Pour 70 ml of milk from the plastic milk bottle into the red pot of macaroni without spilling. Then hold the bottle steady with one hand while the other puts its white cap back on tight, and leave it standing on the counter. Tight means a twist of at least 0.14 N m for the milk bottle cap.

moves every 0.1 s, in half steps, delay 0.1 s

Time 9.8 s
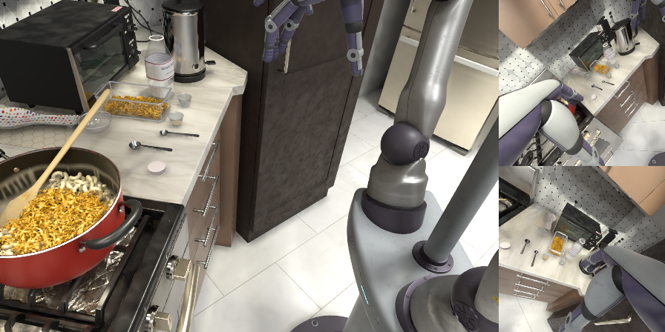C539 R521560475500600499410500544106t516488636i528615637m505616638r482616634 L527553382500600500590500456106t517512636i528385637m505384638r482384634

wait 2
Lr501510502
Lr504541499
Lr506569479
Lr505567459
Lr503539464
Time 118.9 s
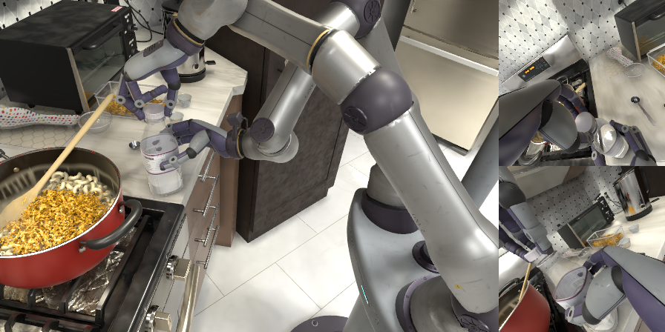C539 R458620404413535465463500593061t517509637i526587638m506587638r485587634 L458591403498600502599501514033t516475637i525424638m505426637r489472571

Rt499513499i501495499r499498500 L500500500
Ri501495500m499495499r499498500 L498500500
Ri501495500m499495499r499498500
Ri501495500m499495499r499498500
Ri501495500m499495499r499498500
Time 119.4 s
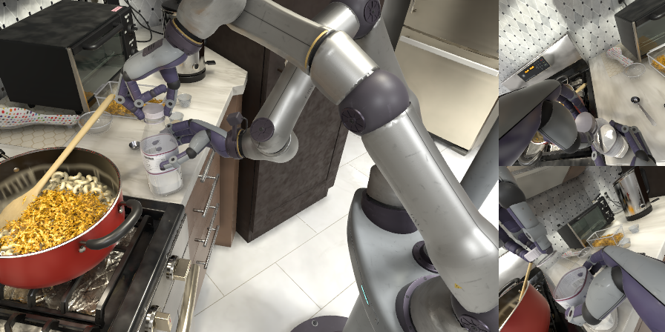C539 R458620404413535465463500593061t517509637i526587638m505587638r485587634 L457591403499600502599501514033t516475637i525424638m505426637r489472571

Ri501495500m499495499r499498500
Rt499510500i501496500m499495499r499498500
Rt499509500i501496499m499496499r499498500
Rt499508500i501497499r499498500
Rt499509500i501497500r499498500
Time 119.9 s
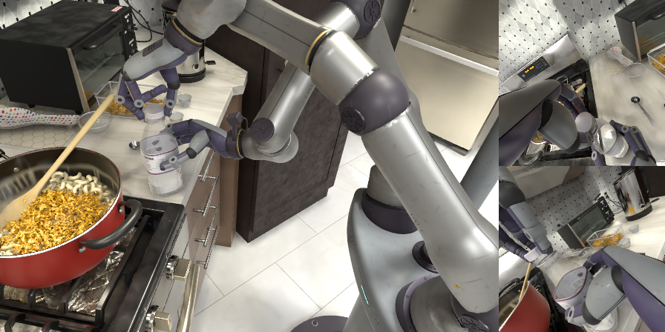C539 R458620404413535465463500593062t517508637i526587638m506587638r485587634 L457591403499600502599501514033t516475637i525424638m506426637r489472571

Rt499512500i501495500m499495499r499498500
Rt499515499i500493499m499494499r499497499
Rt499516499i500493499r499497499 Lt503477494m500509497
Ri500493499r499497499
Rt499514499i500494499r499498500
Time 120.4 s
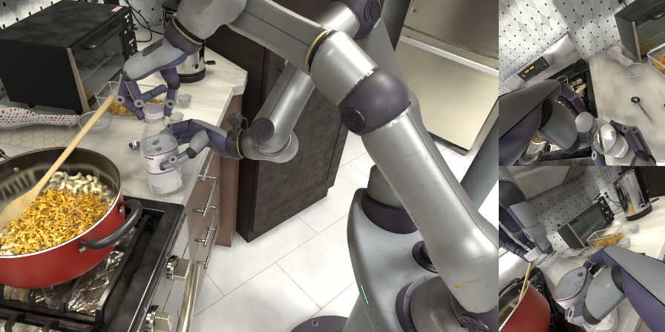C539 R458620404413535465463500593061t517509637i526587638m506587638r485587634 L457591403499600502599501514033t516475637i525424638m505426638r489472571

Ri501495500r499498500
Rt499512500i501495500r499498500
Rt499511500i501495500m499495499r499498500
Rt499510500i501496500r499498500
Ri501496500r499498500
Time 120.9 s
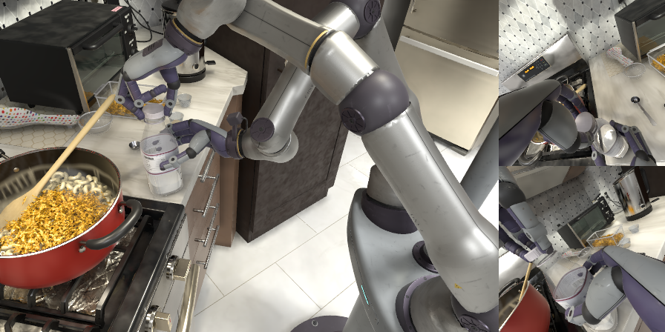C539 R458620404413535465463500593062t517509637i526587638m505587638r485587634 L457591403499600502599501514033t516475637i525424638m506426637r489472571

Rt499512499i501495499r499498500
Rt499514499i501494499r499498500
Ri501494499m499494499r499498500
Ri501494499r499498500
Rt500513500i501494500r499498500
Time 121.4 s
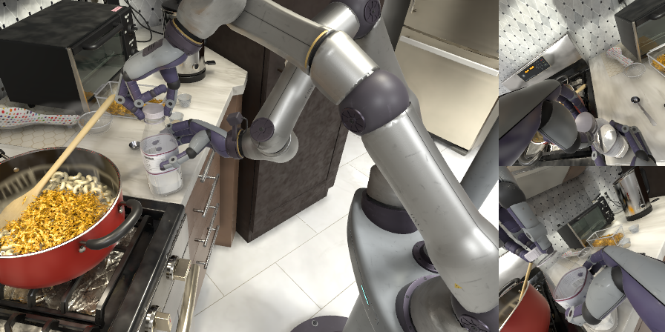C539 R458620404413535465463500593061t517509637i526587638m505587638r485587634 L457591403499600502599501514033t516475637i525424638m506426637r489472571

Rt500512500i501495500m499495499r499498500
Ri501495500r499498500
Ri501495500r499498500
Rt499513499i501494499r499498500
Rt499514499i501494499m499494499r499498499
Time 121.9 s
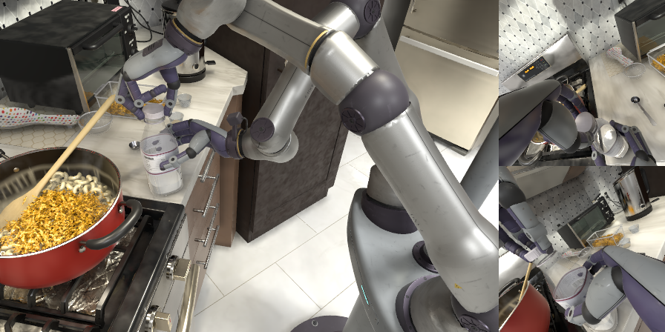C539 R458620404413535465463500593062t517509637i526587638m505587638r485587634 L457591403499600502599501514033t516475637i525424638m505426637r489472571

Ri501494499m499494499r499497499
Ri501494499r499498500
Rt499513500i501495500m499495499r499498500
Rt499512500i501495500m499495499r499498500
Ri501495500m499495499r499498500
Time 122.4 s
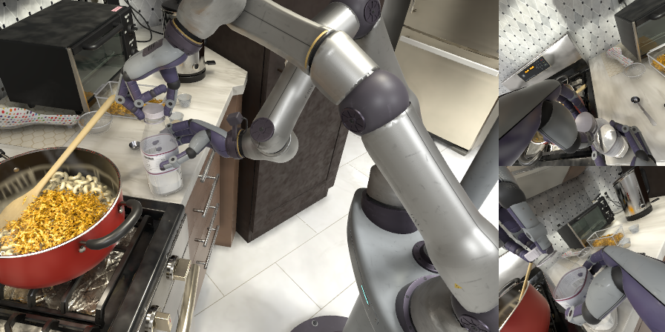C539 R458620404413535465463500593061t517509637i526587638m505587638r485587634 L457591403499600502599501514033t516475637i525424638m505426637r489472571

Rt499513499i501494500m499495499r499498500
Rt499515499i501493500m499494499r499498500
Rt500516499i501493499r499498500
Rt500515499i501494499r499498500
Rt499513499i501494499m499494499r499498500
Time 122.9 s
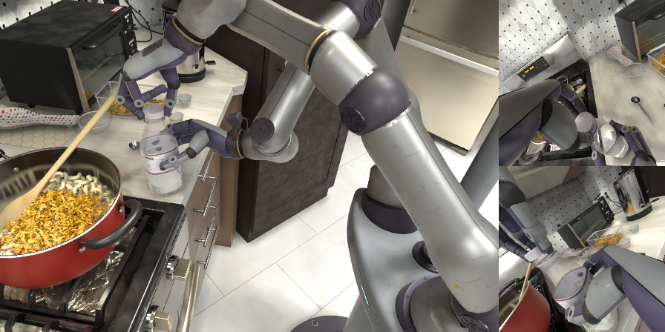C539 R458620404413535465463500593061t517509637i526587638m505587638r485587634 L457591403499600502599501514033t516475637i525424638m505426637r489472571

Ri501495499r499498500
Rt499511500i501495500m499495499r499498500
Ri501496500m499495499r499498500
Rt499510500i501496500m499495499r499498500
Rt500511499i501495499r499498500
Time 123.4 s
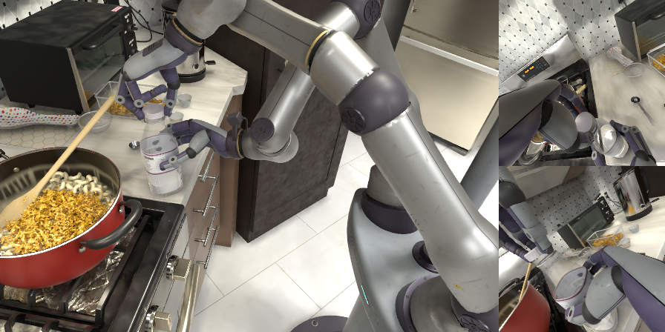C539 R458620404413535465463500593062t517509637i526587638m506587638r485587634 L457591403499600502599501514033t516475637i525424638m506426637r489472571

Rt500515499i501493499m499494499r499497499
Rt500516498i501493499r499497499
Rt499515499i501494499r499498500
Rt499513500i501495500m499495499r499498500
Rt499510500i501496500m499495499r499499500 Lt501477493
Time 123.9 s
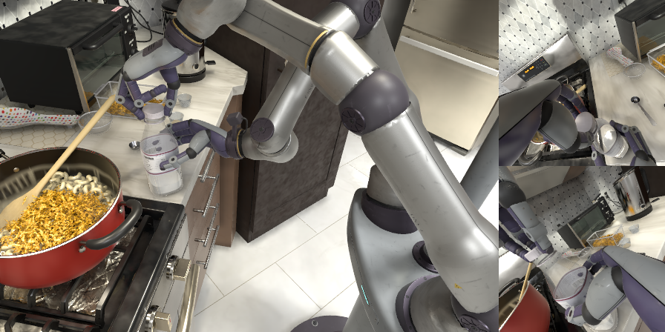C539 R458620404413535465463500593061t517509637i526587638m506587638r485587634 L457591403499600502599501514033t517475637i525424638m505426637r489472571

Rt500509500i501497500m499496499r499498500
Ri501497500r499498500
Rt499510500i501496500r499498500
Rt499512500i501495500m499495499r499498500
Rt499514499i501494499m499494499r499498500
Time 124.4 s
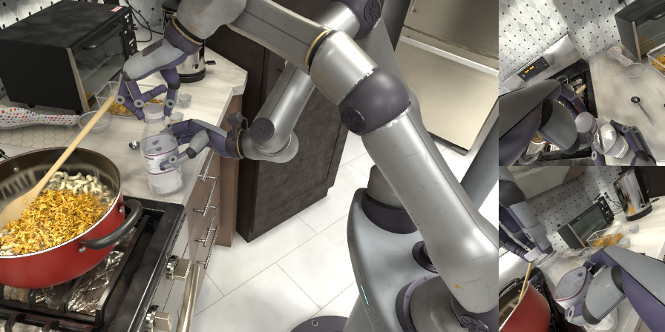C539 R458620404413535465463500593062t517508637i526587638m506587638r485587634 L457591403499600502599501514033t516474636i525424638m506426638r489472571

Rt500516499i500493499r499497499
Ri500493499r499497499
Ri501493499r499498500
Rt499514499i501494499r499498500
Rt499512500i501495500r499498500
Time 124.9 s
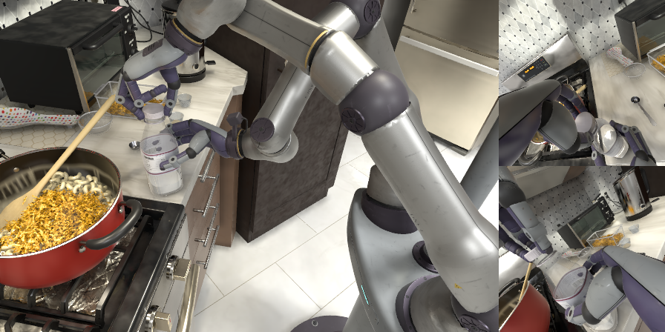C539 R458620404413535465463500593061t517509637i526587638m505587638r485587634 L457591403499600502599501514033t516474636i525424638m505426638r489472571

Ri501495500r499498500
Rt499511500i501495500m499495499r499498500
Rt499512499i501495500m499495499r499498500
Rt500516498i501493499m499494498r499498500
Ri501493499r499498500
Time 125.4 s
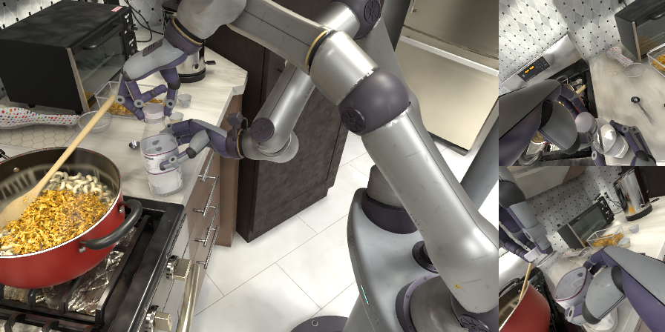C539 R458620404413535465463500593061t517509637i526587638m505587638r485587634 L457591403499600502599501514033t516474636i525424638m505426638r489472571

Rt499514499i501494499r499498500
Rt499511500i501495500m499495499r499498500
Rt499508500i501497500m499496500r499499500
Rt499507500i501498500r499498500
Ri501497500r499498500
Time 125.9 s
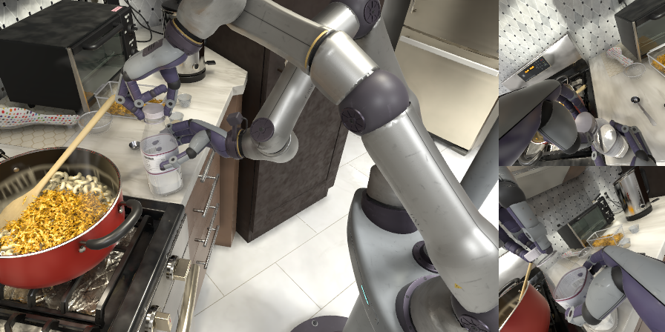C539 R458620404413535465463500593062t517508637i526587638m505587638r485587634 L457591403499600502599501514033t516474636i525424638m506426638r489472571

Rt500509500i501496500r499498499
Rt500511500i501495500r499498499
Rt500512500i501495500r499498500
Ri501495499r499499500
Ri501495499r499498500
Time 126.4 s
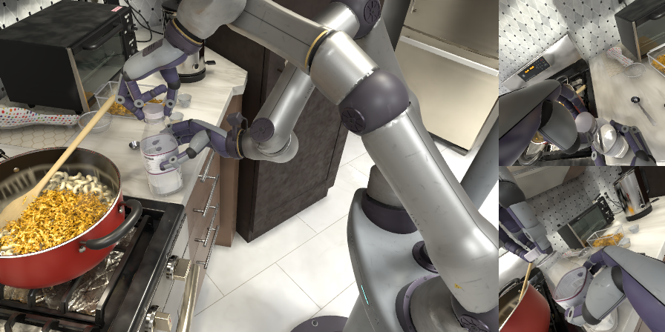C539 R458620404413535465463500593062t517508637i526587638m506587638r485588634 L457591403499600502599501514033t516474636i525424638m505425638r489472571

Rt499513499i501495499m499495498r499498500
Rt499514499i500494499m499494498r499498500
Ri500494499r499498500
Ri500494499r499498500
Rt500513499i500494500r499498500
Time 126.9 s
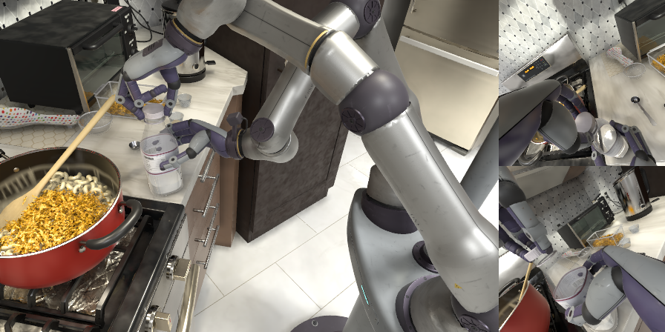C539 R458620404413535465463500593062t517509637i526587638m506587637r485587634 L457591403499600502599501514033t516474636i525424638m505426638r489472571

hold
Rt500512500i501495500r499498500 Lt502477494i499513496
Rt499511500i501495500r499498500
Rt499510500i501496500m499496500r499498500
Ri501496500r499498500
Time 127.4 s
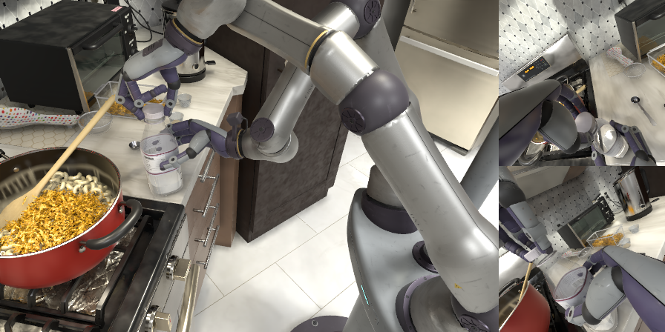C539 R458620404413535465463500593062t517509637i526587638m505587637r485587634 L457591403499600502599501514033t516475636i525424637m506426638r489472571

Rt500511499i501495499m499495499r499498499 L500502500500500502500
Ri501495500r499498499 L502504500498502504500
Ri501495500r499498500 L502504502498504504500
Rt500511500i501496500r499499500 L500502502498504502500
Rt500510500i501497499m499496499r499499500 L498502500500508500500
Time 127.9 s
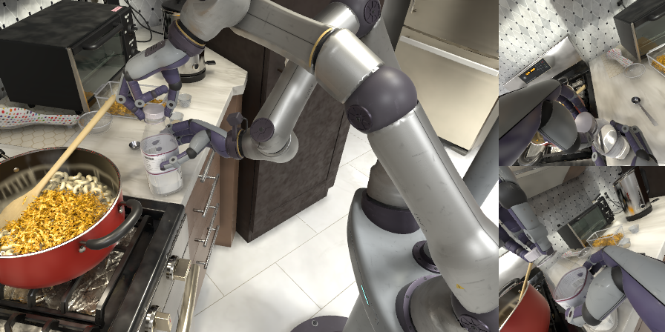C539 R458620404413535465463500593062t517508637i526587638m506587638r485587634 L457591403496600501599504512033t516475636i525424637m505426638r489472571

Rt500508500i501497499r499499500 L498502500500510500500
Ri501497499r499499500 L498504498500510500500
Rt499511500i501495500r499498500 L498502500500510500500
Rt499513500i501494500m499495499r499498500 L498502498500510500500
Rt499514500i500494500r499498500 L500504500500510500500
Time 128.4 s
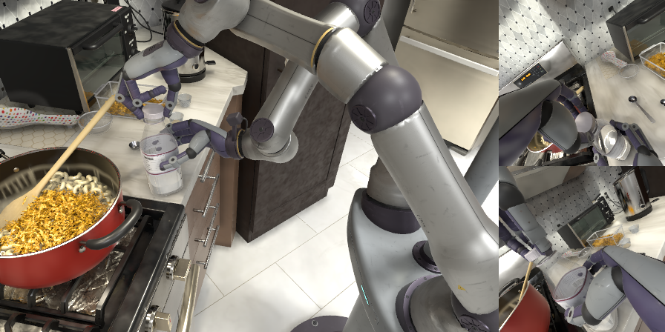C539 R458620404413535465463500593063t517508637i526587638m505587638r485587634 L457591403496600501600504503033t517475637i525424637m506426637r489472571

Rt499515499i500494499m499494499r499498500 L500504500500510500500
Ri500493499r499498500 L500502500500510498500
Rt499515499i500493499r499497500 L498502500500510498500
Ri500493499r499497500 L498504500500510500500
Rt499513499i501494499r499498500 L500502500500510500500
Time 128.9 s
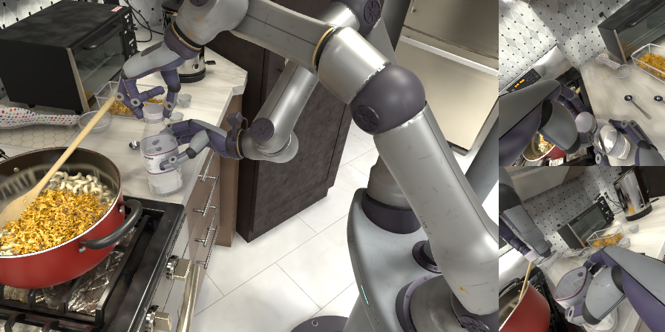C539 R458620404413535465463500593061t517509637i526587638m505587638r485587634 L457591403496600501600504494033t517475637i525424637m506426637r489472571

Rt499512500i501495500r499498500 L500502500500510500500
Rt499511500i501495500m499495499r499498500 L500502500500510500500
Ri501495500r499498499 L500504500500510498500
Ri501495499r499498499 L500504500500510498500
Rt499515499i501494499r499498500 L498502500500510500500
